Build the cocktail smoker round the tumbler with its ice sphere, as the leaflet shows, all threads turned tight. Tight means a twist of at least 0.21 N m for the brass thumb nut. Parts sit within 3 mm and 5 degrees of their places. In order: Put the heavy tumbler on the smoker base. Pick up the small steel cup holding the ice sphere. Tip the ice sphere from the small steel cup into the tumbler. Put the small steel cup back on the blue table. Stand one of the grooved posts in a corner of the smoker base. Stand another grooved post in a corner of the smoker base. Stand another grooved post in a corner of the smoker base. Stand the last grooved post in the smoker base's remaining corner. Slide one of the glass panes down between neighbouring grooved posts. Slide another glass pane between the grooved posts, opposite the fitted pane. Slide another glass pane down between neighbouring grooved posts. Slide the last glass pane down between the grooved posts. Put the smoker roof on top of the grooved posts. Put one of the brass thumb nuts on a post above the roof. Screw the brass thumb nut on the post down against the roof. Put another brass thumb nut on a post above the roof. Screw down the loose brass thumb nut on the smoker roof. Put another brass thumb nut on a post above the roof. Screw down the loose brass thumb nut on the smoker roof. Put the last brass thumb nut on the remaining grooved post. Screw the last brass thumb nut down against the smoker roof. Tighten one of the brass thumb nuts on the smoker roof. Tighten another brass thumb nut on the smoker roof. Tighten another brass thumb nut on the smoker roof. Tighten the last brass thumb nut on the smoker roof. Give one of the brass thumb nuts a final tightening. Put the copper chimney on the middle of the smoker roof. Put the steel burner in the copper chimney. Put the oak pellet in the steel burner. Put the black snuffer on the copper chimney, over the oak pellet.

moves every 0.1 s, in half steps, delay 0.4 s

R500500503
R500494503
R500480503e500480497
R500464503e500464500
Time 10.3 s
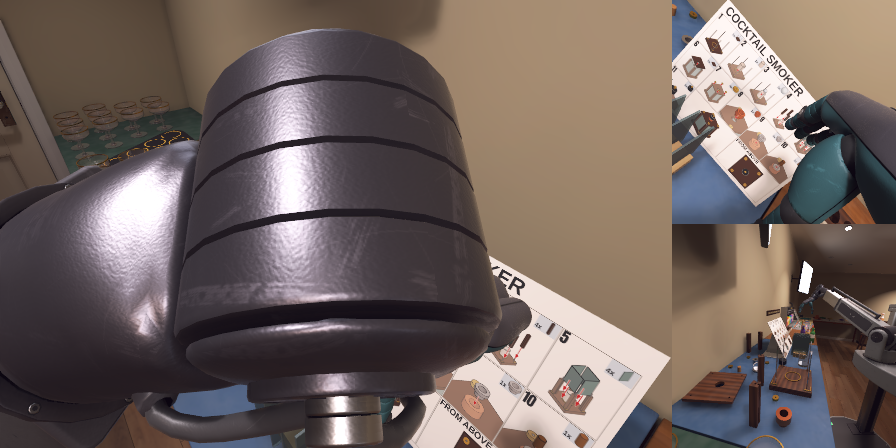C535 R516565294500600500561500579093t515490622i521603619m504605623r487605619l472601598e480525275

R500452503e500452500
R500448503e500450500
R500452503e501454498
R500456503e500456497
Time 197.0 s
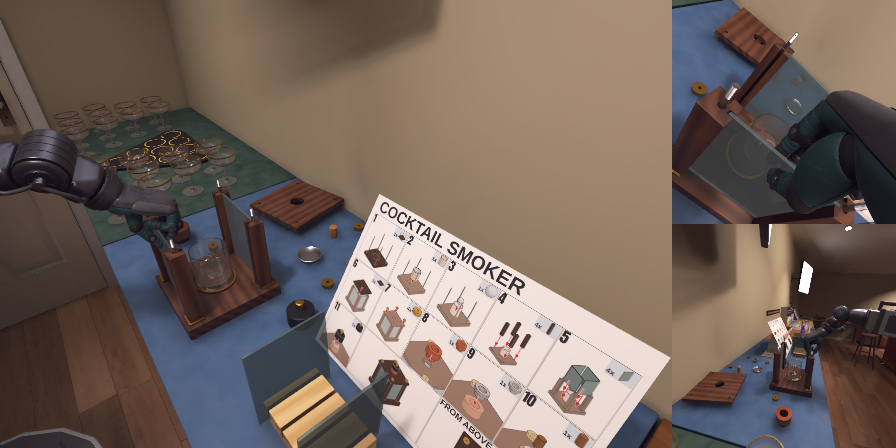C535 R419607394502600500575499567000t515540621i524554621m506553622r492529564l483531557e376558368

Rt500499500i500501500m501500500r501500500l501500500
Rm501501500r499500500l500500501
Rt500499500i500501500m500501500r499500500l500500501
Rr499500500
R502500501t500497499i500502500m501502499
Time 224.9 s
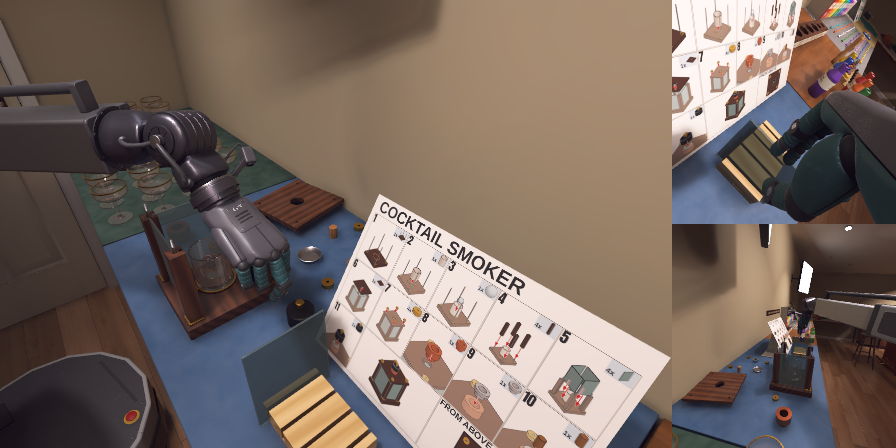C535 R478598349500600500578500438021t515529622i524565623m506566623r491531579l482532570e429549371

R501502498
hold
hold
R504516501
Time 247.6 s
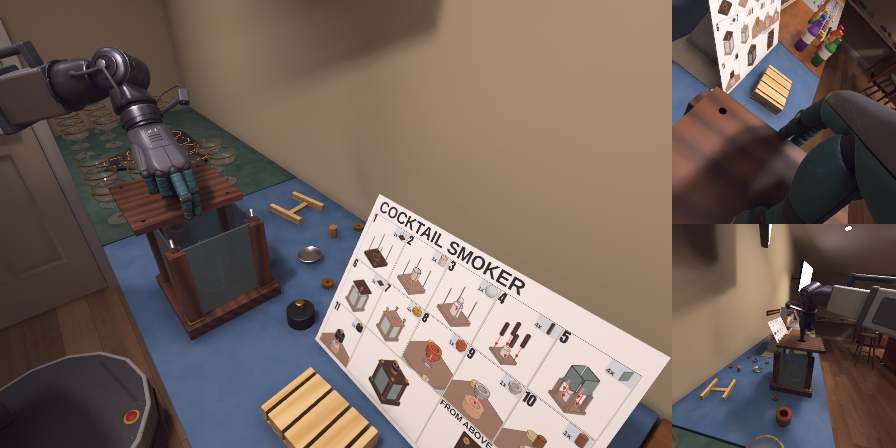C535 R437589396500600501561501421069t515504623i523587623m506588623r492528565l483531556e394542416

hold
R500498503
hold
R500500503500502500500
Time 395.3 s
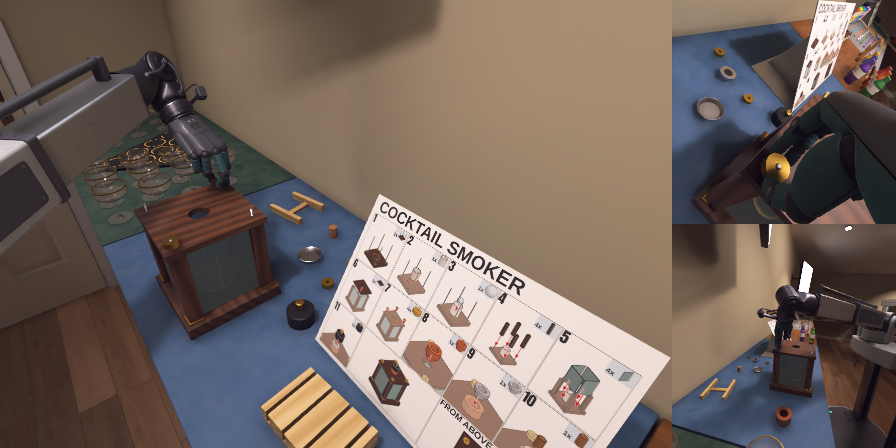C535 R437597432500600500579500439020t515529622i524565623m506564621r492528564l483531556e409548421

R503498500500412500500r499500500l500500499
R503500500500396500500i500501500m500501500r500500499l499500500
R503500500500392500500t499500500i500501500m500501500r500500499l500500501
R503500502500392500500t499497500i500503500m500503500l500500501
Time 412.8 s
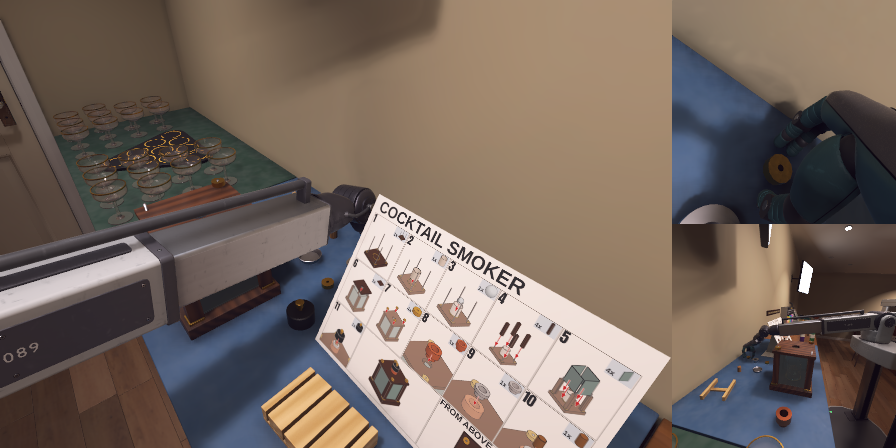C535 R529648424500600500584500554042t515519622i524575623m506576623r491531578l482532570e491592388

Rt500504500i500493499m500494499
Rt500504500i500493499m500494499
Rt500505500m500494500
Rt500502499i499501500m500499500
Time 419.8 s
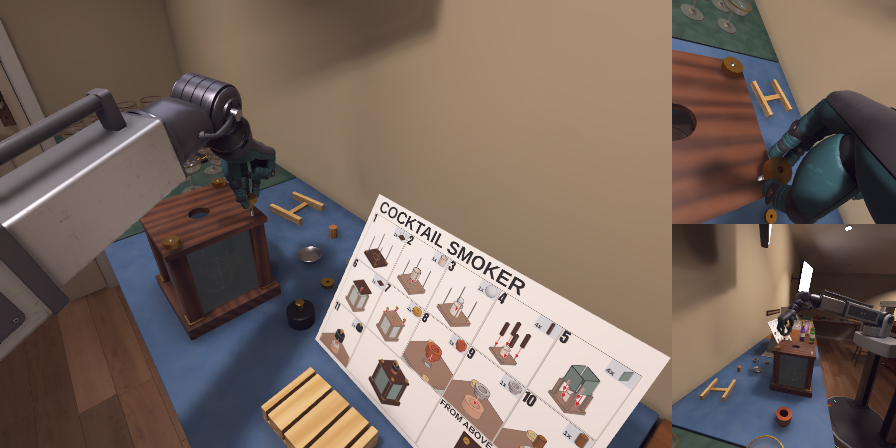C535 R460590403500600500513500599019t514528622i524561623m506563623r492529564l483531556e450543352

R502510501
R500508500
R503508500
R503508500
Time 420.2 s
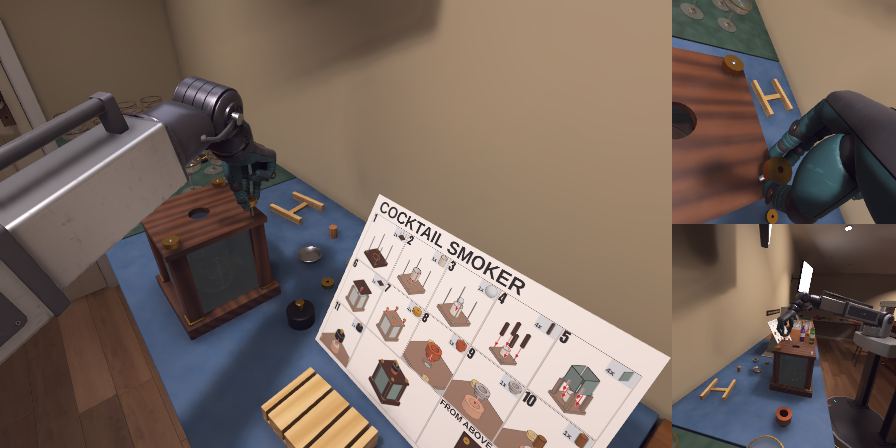C535 R460592403500600500513500599019t514528622i524561623m506563623r492529564l483531556e450544352

R503506500
R503508500
R503510500
R503512500t504527490
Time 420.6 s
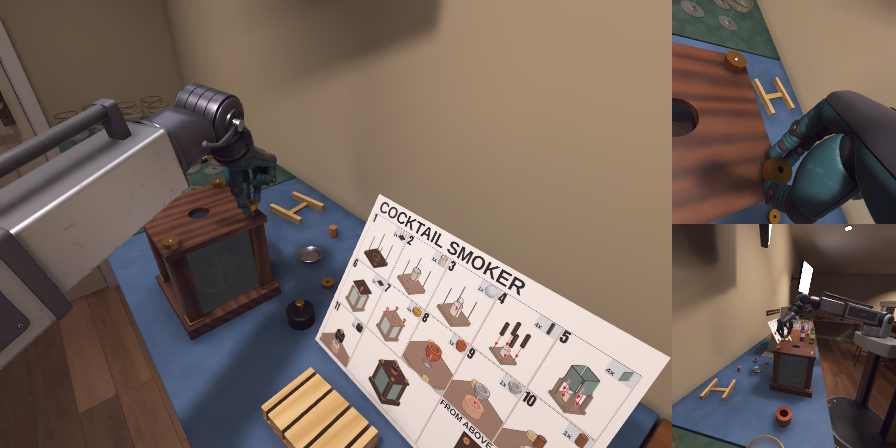C535 R460594403500600500513500599019t514528622i524561623m506563623r492529564l483531556e450546352

R501508498
R503504500
R503500500
hold
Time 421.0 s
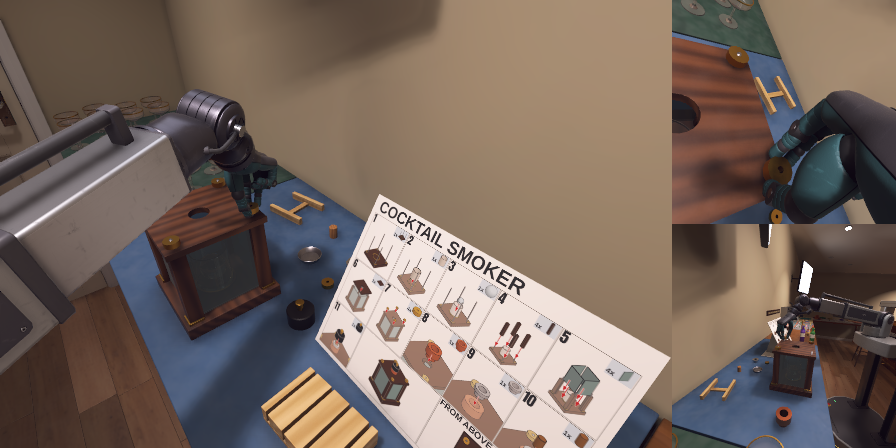C535 R460596403500600500513500599019t514528622i524561623m506563622r492529564l483531556e450548352

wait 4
R503500500500524500500
R503500500500550500500
R503500500500574500500
R504500501500592500500
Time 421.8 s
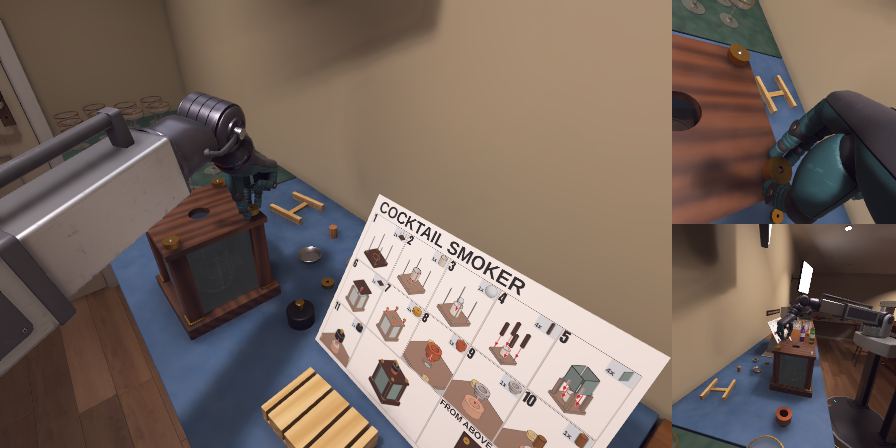C535 R460596403500600500513500599019t514528622i524561623m506563623r492529564l483531556e450548352

R504500501500600500500
R504500501500602500500
R506500499500604500500
R506500499500602500500
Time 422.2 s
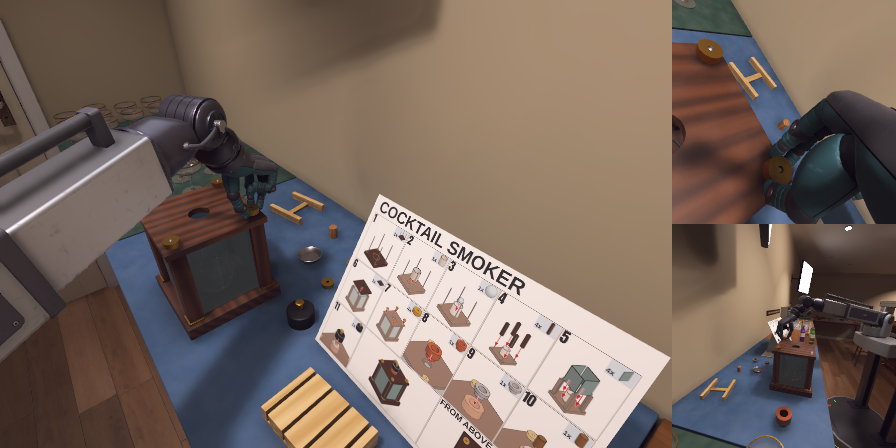C535 R460596403500600500553500585019t514528622i524561623m506563623r492529564l483531556e438548355

R504500498500604500500
R504498498498604499500
R504498498497602500500
R504500498499596502500
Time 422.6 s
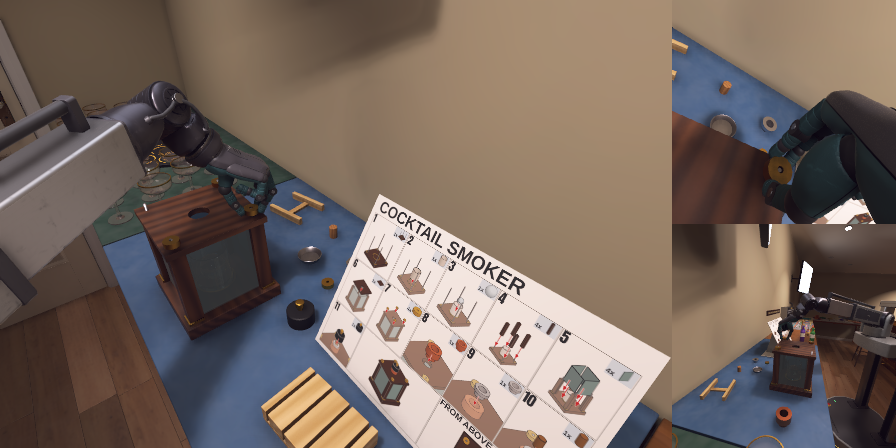C535 R460596403499600501597501525019t514528622i524561623m506563623r492529564l483531556e429548370

R504498498499560502500
R503498500
hold
hold
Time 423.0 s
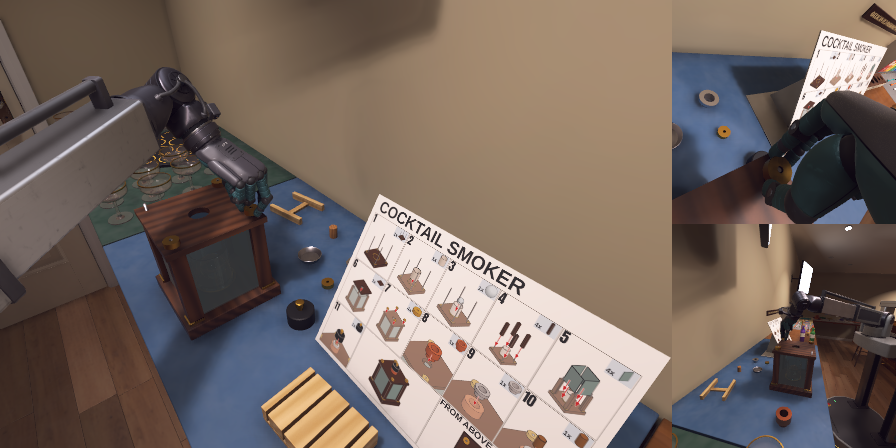C535 R461596403500600502587501451019t514528622i524561623m506563623r492529564l483531556e430547390

R503500500499494502500t503514496i499494499m499493498r500500499
R503500500500482500500t499500500i500499500m500501500r500500501l500500501
R503498500500446500500t500499500i500501500r499500500l499500500
R503500500500412500500r500500499l500500499
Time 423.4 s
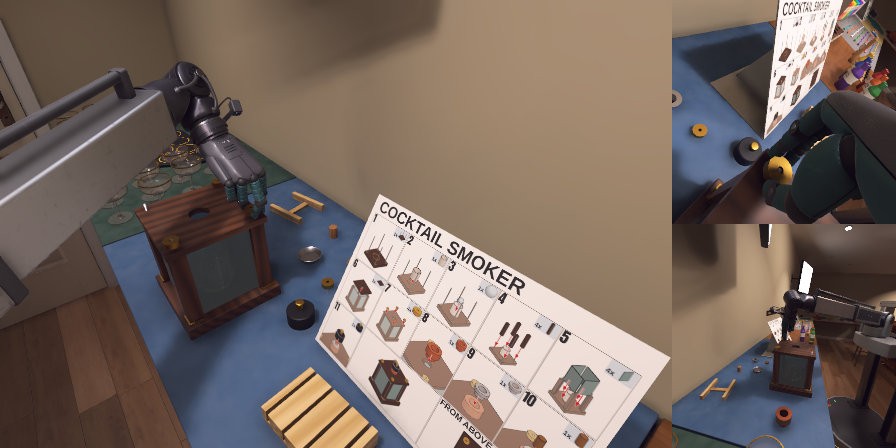C535 R461596403500600501577501437019t514528622i524561623m506563623r492529564l483531556e432547392

R501500498500394500500t500500499i500501500m500501500r500500499l501500500
R501500498501390498500i500502500l501500500
R501498498501388498500t499497500i500506500m500505500r500500501l500500501
R501498498501390498500t500495500i500509500m500507500r499501507l500500506
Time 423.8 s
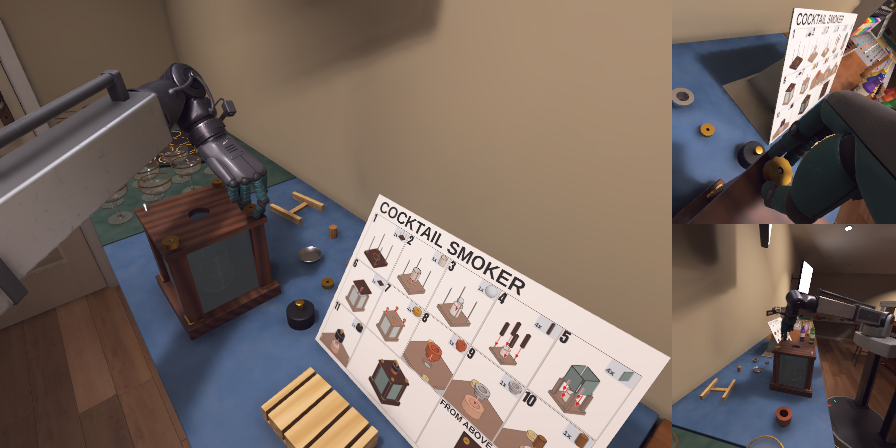C535 R461596403499600501592501460023t514525622i524562623m506565623r492529565l483531556e429547383

R503500500500390500500t500496500r499501506l500501510
R502500501502390501500t501500500l500500507
R502498501502388501500r500501503l499501508
R501498498502388501500r500501503
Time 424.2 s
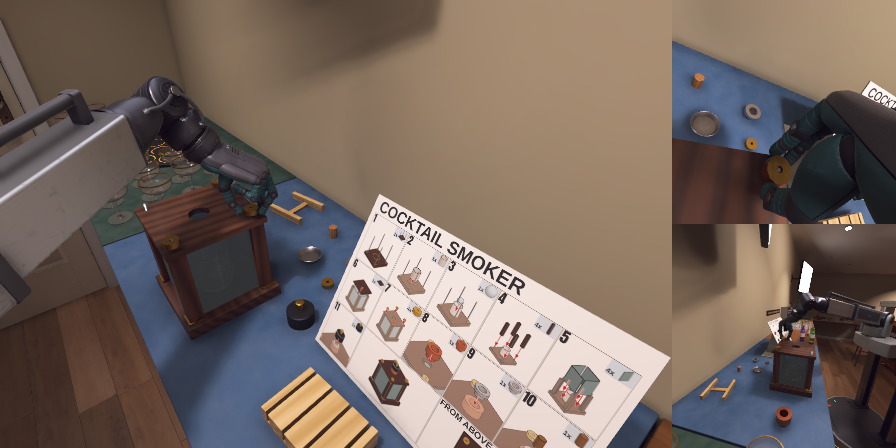C535 R461596403499600499592501540028t514524622i524566623m506567623r492529565l483531556e432548362

R501500498502390501500r500501503l500501506
R503500500502392501500r500501503
R503498500500390503500r500501503
R503498500500396503500l500501502
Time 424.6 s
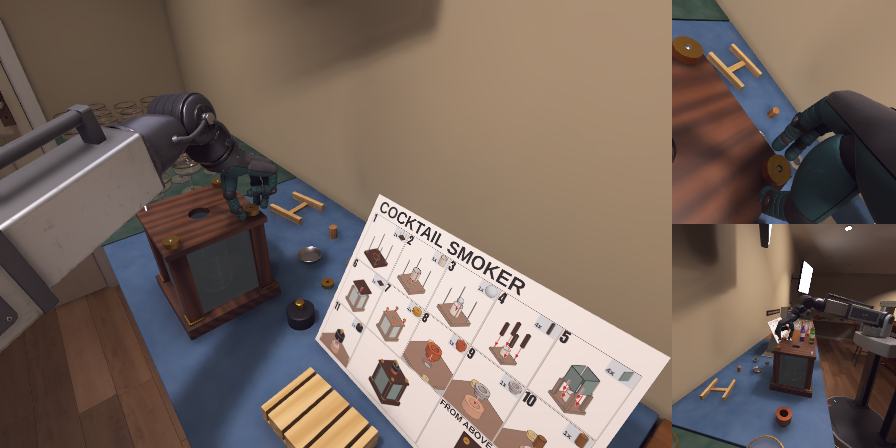C535 R460596403501600498532501595035t514522622i524572623m506572623r492530573l482531565e448547353

R502498501500434503500
R502498501500476503500
hold
hold
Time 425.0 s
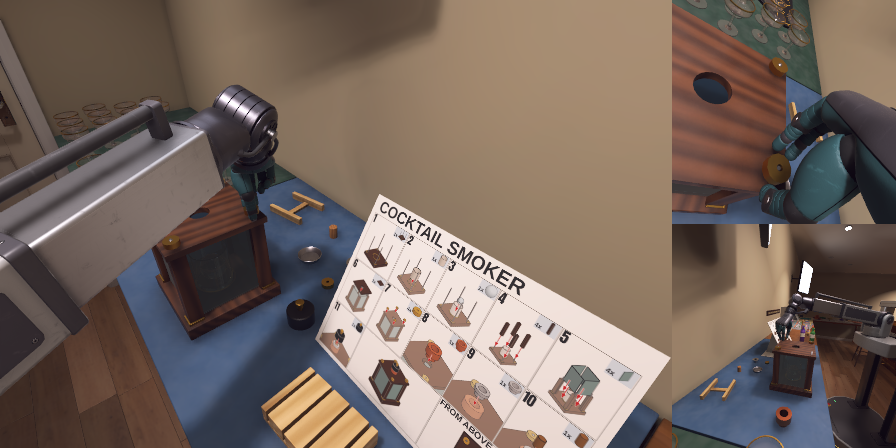C535 R460596403502600499454501589034t515523622i524572623m506572623r492532577l482532570e465547360

Rt500502500i500498500m500498500l501500500
R502498497t500505500i500495500m500495500
Rt500505500
R503500500t500505500i500495500m500495500
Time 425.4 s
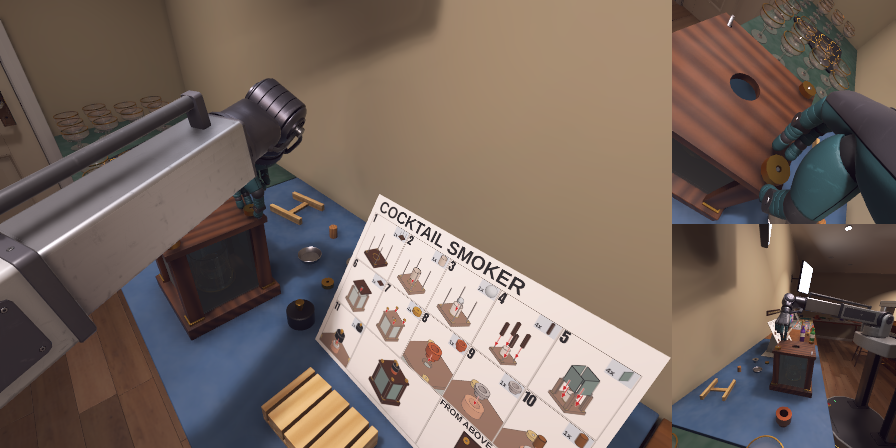C535 R460596403501600500438500578034t515523622i524572623m506572623r492532578l481532571e468547362

Rt500504500i500495500m500496500
R503500500500508500500t500501500i500499500m500499500
R503500500500542500500t501508497i499497499m500497498r500499498l501500499
R502500501500578500500t502515495i499494498m500494497r500499496l501499496
R500500500502596501500t502517494i499492498m500493497l502499496
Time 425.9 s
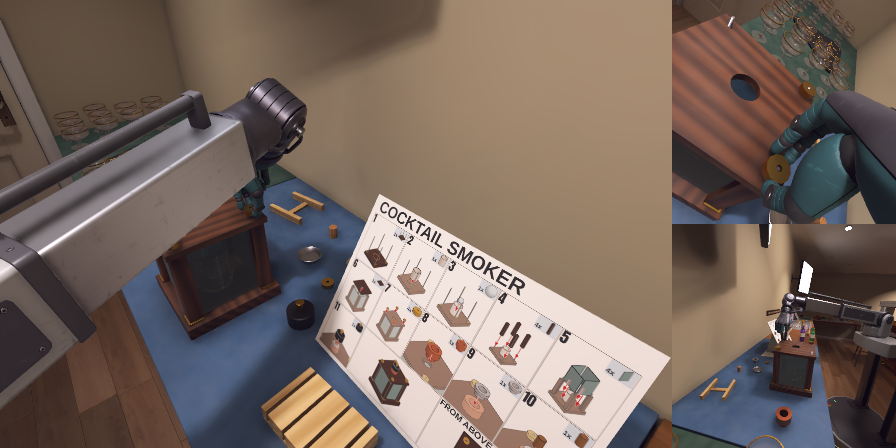C535 R460596403501600500438500578024t515527622i524567623m506566623r492532578l482532570e468547361

R501498498502598501500r500499496l502499496
R503498500502598501500t503517494i499492498m500493498r500499496l502500496
R502498501501598498500i498491498r500499496l501499496
R502498501501598498500r500499496l501499496
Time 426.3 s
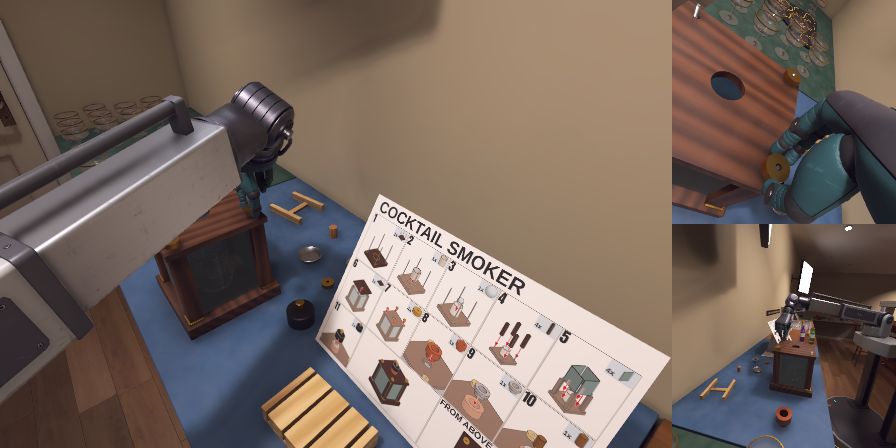C535 R460596403500600499472501596021t514529622i524565623m506564622r492531575l482532568e458548354

R503498500501598498500m499492497r500499496l501499496
R503498500501598498500t504517494r500499496
R504498501500600500500r500499496
R504498501500598500500r499499496l500501498
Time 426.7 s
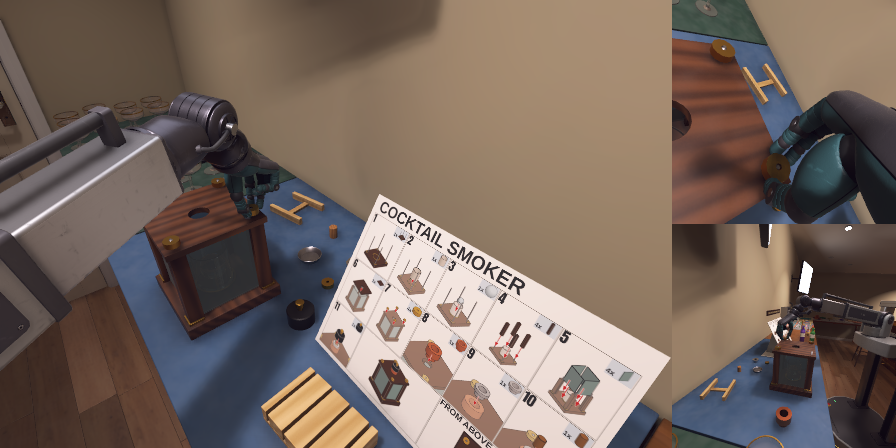C535 R460596403499600499543501590020t514529621i524565623m506564622r492530571l483530563e441548354

R504498501498600499500
R503498500498600499500m500494498r500500496
R503498500498598499500
R503498500500600500500
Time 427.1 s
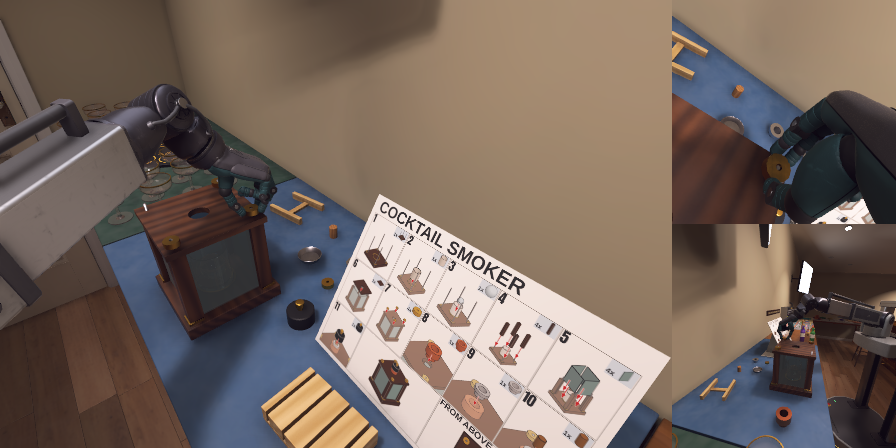C535 R460596403498600501592501538020t514529621i523565623m506564622r492529568l484530559e430547366

R504498498499592502500
R504498498497558500500
hold
hold
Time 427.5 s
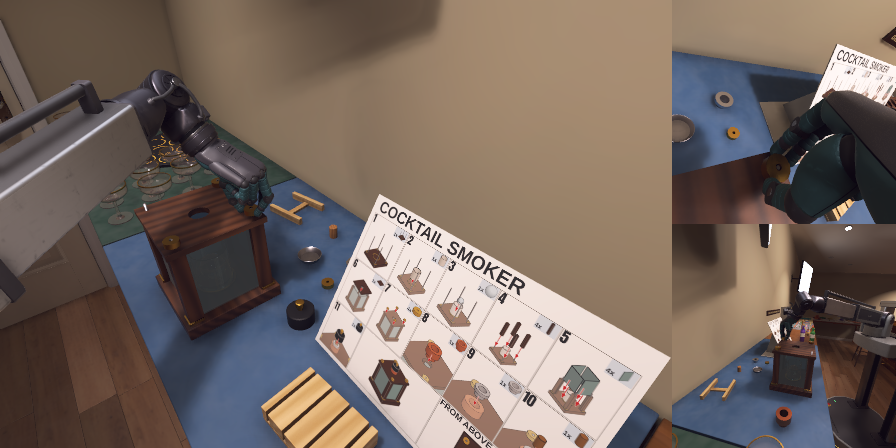C535 R460596403500600501594501466020t515529621i523565623m506564622r492529565l483531557e429547385

hold
R504498498500496500500t501509498i499496499m500497499l501500500
R506498499500482500500t499500500i500501500m500501500r500500501l500500501
R506498499500446500500t500499500r500500501l500500501
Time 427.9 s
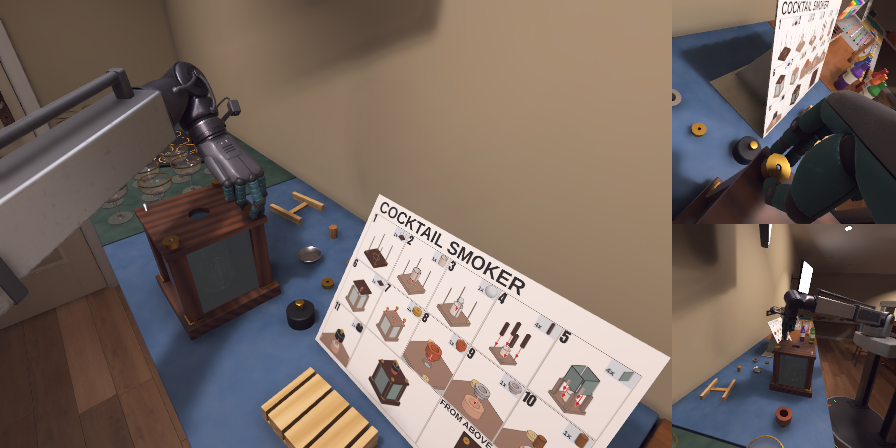C535 R460596403500600501577500436020t515529621i523565623m506564622r493529565l483531557e431547392

R504498501500410500500i500501500m500501500r500500499l500500501
R501500498500394500500t500500499i500501500m500501500r500500499l500500499
R501500498500392500500i500502500m500501500
R503500500500390500500t499496499i500505500m500505500r500500501l500500501
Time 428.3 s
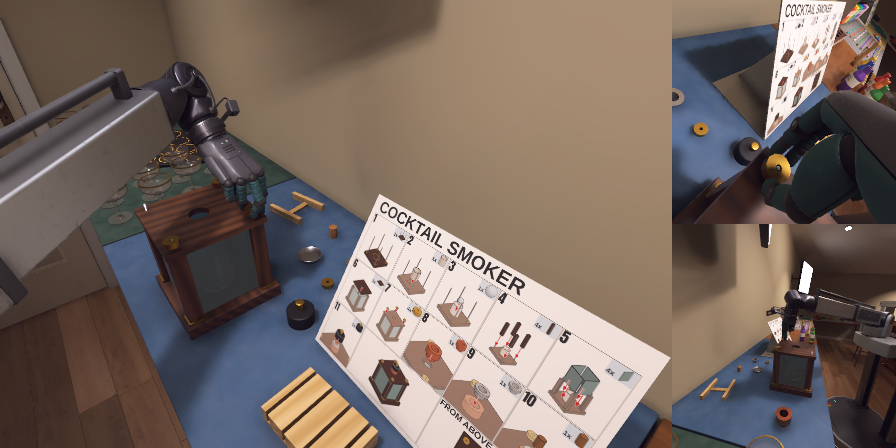C535 R460596403500600501583501445022t514527622i523565623m506564622r493529565l483530557e429547388

R503500500501390498500t500496500i500505500m500505500r499501505l500500503
R503500500501388498500i500504500m500505500r499501506l500501508
R501500498503390500500t500499501l500501506
R503500500502390501500m501502500r499502508l500502509
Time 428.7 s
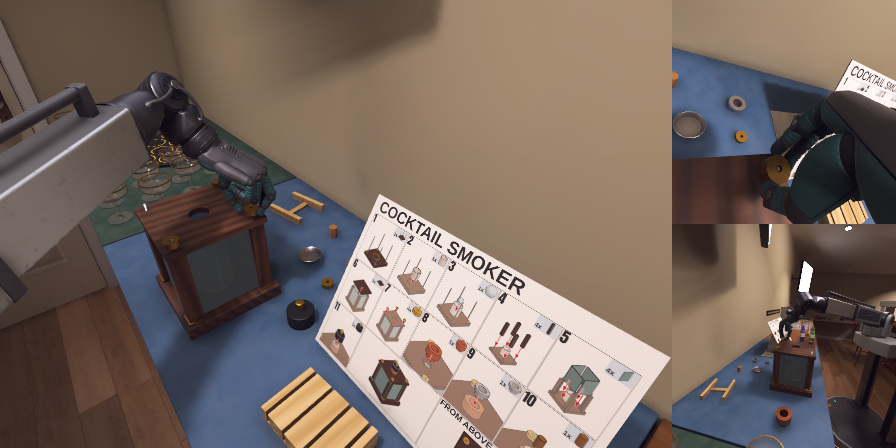C535 R460596403499600499598501519025t515526621i523567623m506566622r493529565l482530557e430547367

R503500500502390501500
R503498500502390501500t500501500r500501504
R503498500502390501500r500500502l500501503
R503500500500390503500r500500501
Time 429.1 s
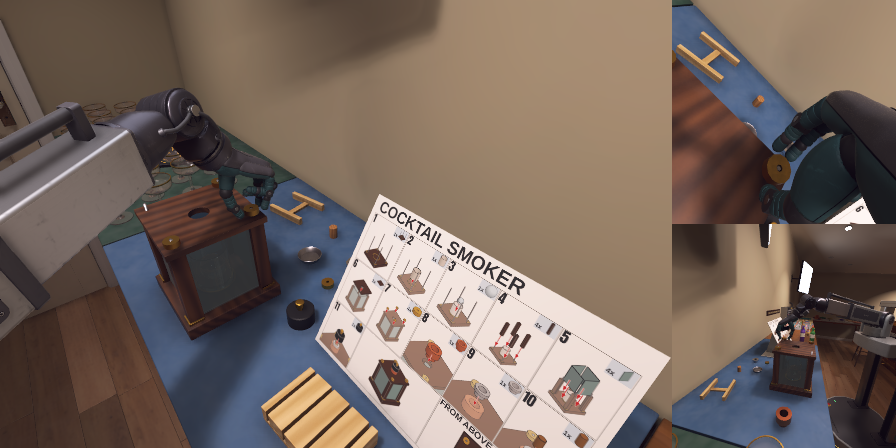C535 R460596403500600499552501585034t515522622i523571623m506571622r492530571l482531563e443548353

R503500500500396503500
R502498501500432503500l500500501
hold
R501500498
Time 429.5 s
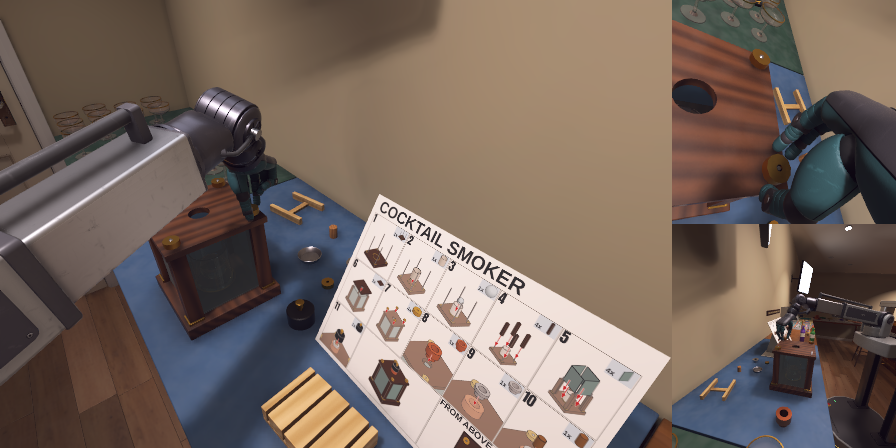C535 R460596403501600499473501596034t515523622i523571623m507572623r491531577l482532569e461547356

hold
Rt500502500m500499500
Rt500505500i500496500m500496500
hold
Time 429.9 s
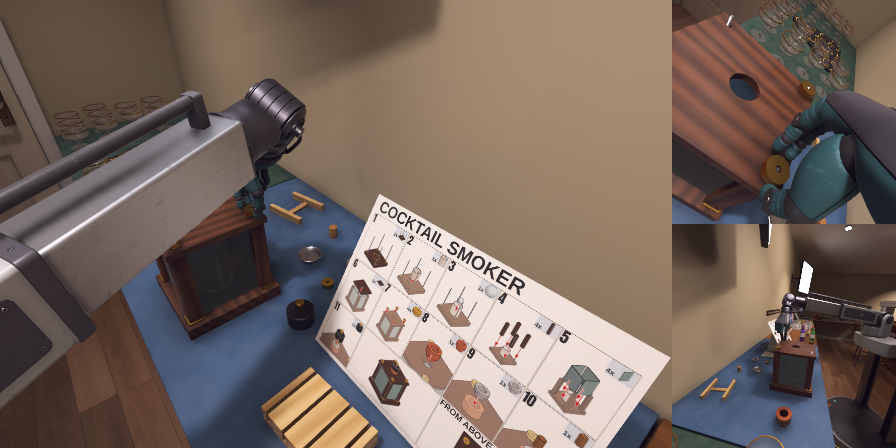C535 R460596403501600500438500578034t515523622i523571623m507572623r491531578l482532570e468547361

Rt500505500m500496500
Rt500499500i500496500m500496500
Ri500496500m500496500
R503500500500508500500t500502499i501500500m500501500
R503500500500542500500t501509498i500499499m500499499r500500498l501500500
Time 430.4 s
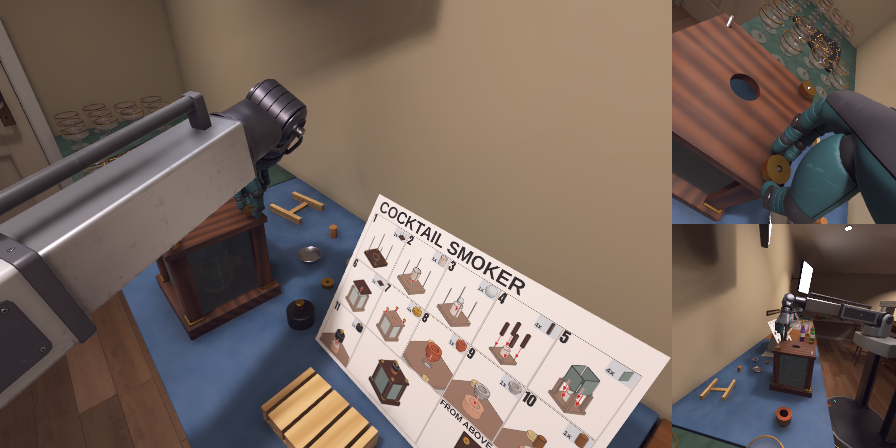C535 R460596403500600500438500579027t515526622i523568623m507569622r491531578l482532570e468547361

R503500500500576500500t502516496i499496499m499495498r500499496l501499497
R501498498500594500500t502520494i499492498m499492497l502499496
R502498501503598500500r500499496
R502500501503600500500i499492498r500499496l502500496
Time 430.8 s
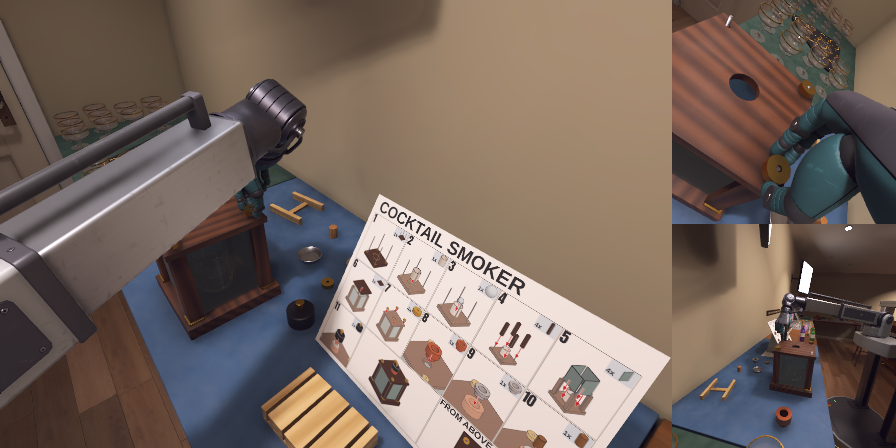C535 R460596403500600500443500582025t515526622i524566623m507567623r491531578l482532570e466547359

R502498501501600498500m500494498r500499496l501499496
R502498501501600498500t504517494r500499496
R504498501501598498500r500499496l501499496
R504498501501600498500r500499496l501500496
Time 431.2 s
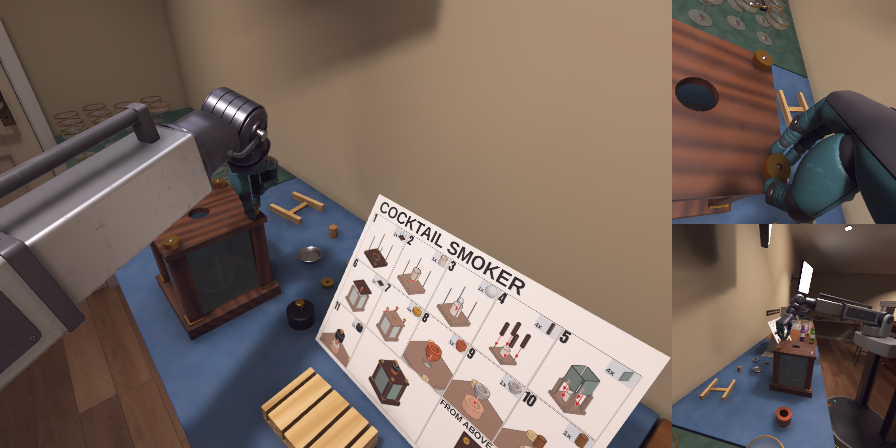C535 R460596403499600499508501600020t514530622i524565622m506564622r491530575l483531566e450548352

R504498501500600500500
R504498501500598500500r500499496
R504498501498600499500r500500496l500501498
R504498501498598499500
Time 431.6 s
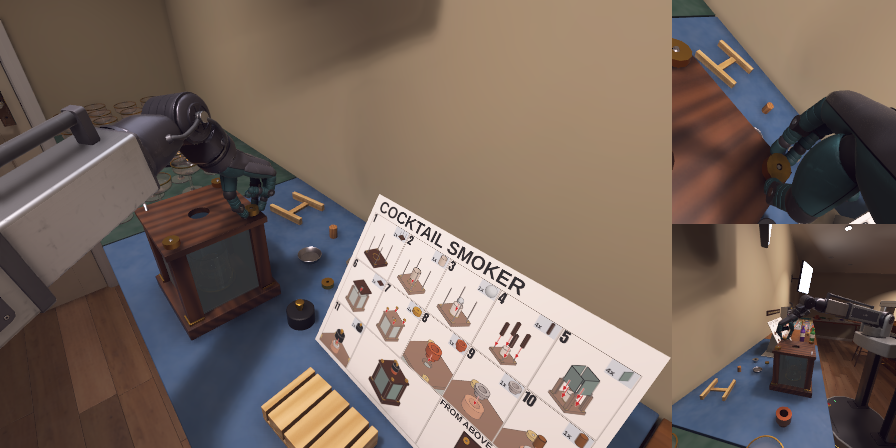C535 R460596403499600500573501568020t514530622i524565622m506564622r492529570l483530561e434548359

R506498499500598500500
R504498498500600500500t504518494r500500497
R504496498497592500500
R506496499497558500500
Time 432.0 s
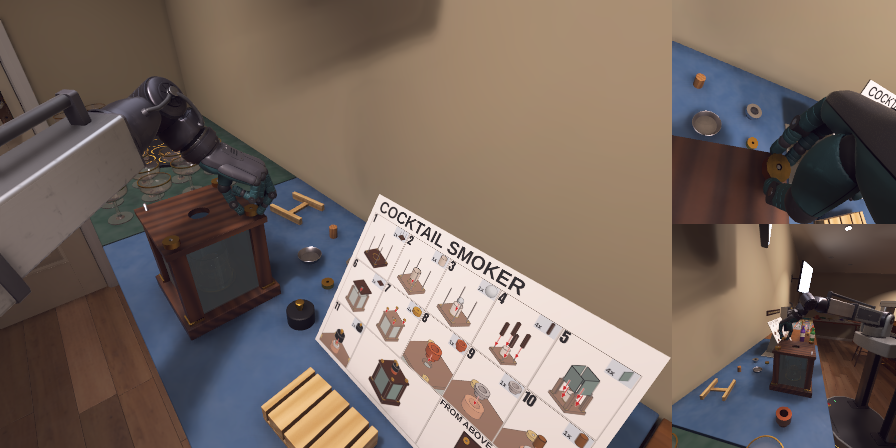C535 R460596403499600501600501502020t514530622i524565622m506564622r492528567l484531557e428547376

hold
hold
hold
R503500500500500500500
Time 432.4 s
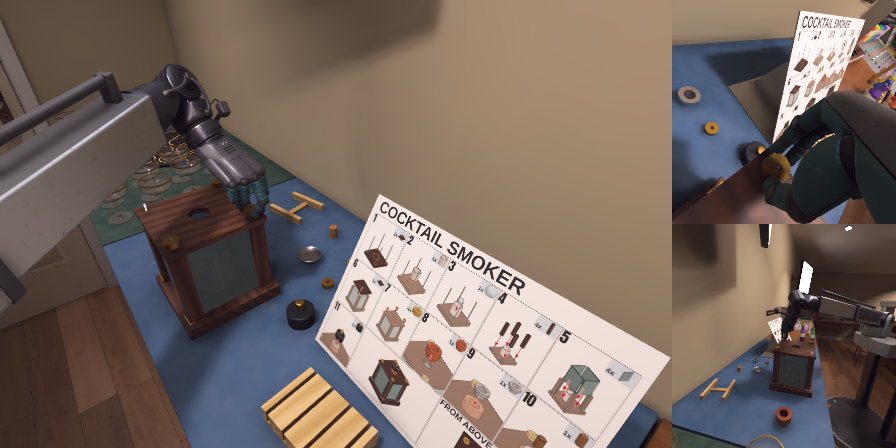C535 R460596403500600501580501440020t514530622i524565622m506564622r492528565l483531556e431547392

hold
hold
hold
R503500500
hold
